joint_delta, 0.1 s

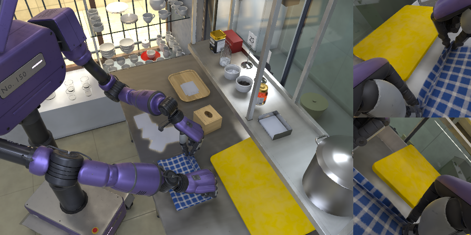R joints 80 -9 -137 41 43 -2 69, 975 150 34, 28 11 -95, 63 73 27, 0, tips 26 68 219, 29 93 221, 11 79 109, -17 75 98, -39 73 89. L joints 16 18 -12 100 12 -75 29, 786 347 38, 0 -15 -99, -98 -18 3, 0, tips 26 -67 219, 29 -93 221, 11 -79 109, -18 -76 98, -39 -73 89. Torso joints 670. Camera 1171 -641 1476, -29 62 -73, 91 42 -1

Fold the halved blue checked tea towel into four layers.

R500498498497502501501500t502515495i502485495m500500500r500500499l501500500 L502499499497500500500500t501484495i502514496m500500500r500500500l500500501
